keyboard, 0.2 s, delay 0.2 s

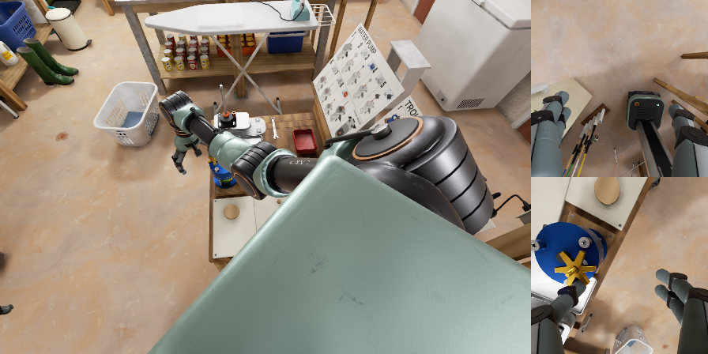R -235 690 514, 0 100 -1, -81 0 -59, 92, tips 0 -54 146, 12 56 147, -12 56 146. L -596 589 -8, 0 100 0, 64 0 77, 126, tips 0 75 145, 12 -74 147, -12 -74 147. Base. Head -50 57. Camera 1674, 0 84 54, 100 0 0

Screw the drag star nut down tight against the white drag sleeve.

R> d13 r1 s16 z5 thumb 0 -1 -1
